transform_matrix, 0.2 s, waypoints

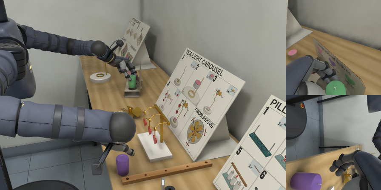R 344 -469 868, 53 31 -79, -50 87 0, 58, tips 15 11 124, 24 84 126, 6 84 125, -10 40 66, -21 39 60. L 573 70 875, 37 -34 -87, -68 -73 0, 33, tips 15 -23 124, 23 -71 125, 6 -72 125, -10 -42 56, -22 -42 51. Base. Camera 155 -1129 1355, 34 85 -42, 93 -38 -2
right matrix: -0.685 -0.496 0.533 0.344 -0.391 0.868 0.306 -0.469 -0.614 0.001 -0.789 0.868; gripper: 0.058; thumb: 0.015 0.011 0.124; index: 0.024 0.084 0.126; middle: 0.006 0.084 0.125; ring: -0.010 0.040 0.066; little: -0.021 0.039 0.060
left matrix: 0.632 -0.684 0.366 0.573 -0.594 -0.730 -0.339 0.070 0.499 -0.003 -0.867 0.875; gripper: 0.033; thumb: 0.015 -0.023 0.124; index: 0.023 -0.071 0.125; middle: 0.006 -0.072 0.125; ring: -0.010 -0.042 0.056; little: -0.022 -0.042 0.051
base: 0.000 0.000 0.000

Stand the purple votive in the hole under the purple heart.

right matrix: -0.685 -0.496 0.533 0.342 -0.391 0.868 0.305 -0.470 -0.614 0.001 -0.789 0.851; gripper: 0.054; thumb: 0.015 0.015 0.124; index: 0.024 0.083 0.126; middle: 0.006 0.082 0.125; little: -0.021 0.040 0.059
left matrix: 0.628 -0.690 0.360 0.572 -0.599 -0.724 -0.341 0.071 0.496 -0.001 -0.868 0.865; gripper: 0.018; thumb: 0.016 -0.036 0.122; index: 0.023 -0.065 0.124; middle: 0.006 -0.065 0.123; ring: -0.011 -0.042 0.056
